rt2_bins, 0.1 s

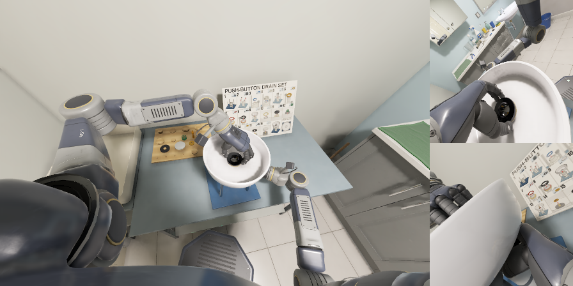R 404 6 138, -42 90 -14, 91 42 0, 14, tips 15 27 124, 15 67 125, 7 46 63, -10 42 56, -22 42 51. L 402 11 213, 0 0 -100, 10 100 0, 51, tips 15 -14 125, 23 -80 126, 6 -81 125, -10 -42 59, -22 -41 53. Base. Head 13 52. Camera 106 18 664, 60 14 -79, 23 -97 0

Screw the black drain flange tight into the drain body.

0 128 128 128 128 128 128 254 128 128 128 128 128 128 128 128 128 128 128 128 128 128 128 128 128 128 128 128 89 159 128 128 128 128 128 128 128 128 128 128 128 128 128 128 128 128 128 128 128 128
